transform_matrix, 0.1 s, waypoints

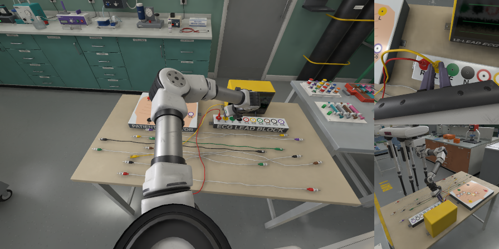R 782 -361 900, 56 4 -83, 9 -100 1, 11. Base. Camera 247 -18 1468, 66 -15 -74, -22 -98 0
matrix: 0.826 0.089 0.557 0.782 0.081 -0.996 0.039 -0.361 0.558 0.013 -0.830 0.900; gripper: 0.011
base: 0.000 0.000 0.000

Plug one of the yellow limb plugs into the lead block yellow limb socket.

matrix: 0.826 0.089 0.556 0.782 0.081 -0.996 0.038 -0.362 0.557 0.013 -0.830 0.876; gripper: 0.000
